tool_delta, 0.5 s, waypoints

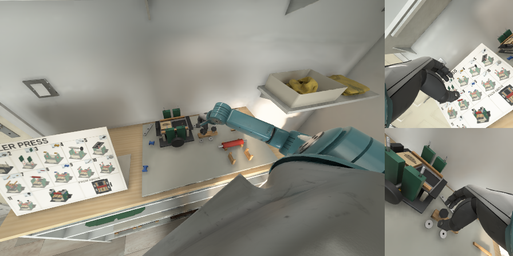R 55 516 475, -7 100 0, -23 -1 97, 45, tips 15 17 125, 24 77 126, 7 77 126. L -484 317 86, -9 88 47, 17 47 -86, 40, tips 15 -19 124, 24 -75 125, 6 -74 125. Base. Head -36 47. Camera 1501, 0 73 68, 100 0 0

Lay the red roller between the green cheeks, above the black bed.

R341416526501492498501t500500500i500500500m500500500 L500500500500500500499t500500500i500501500m500500500 B500500500
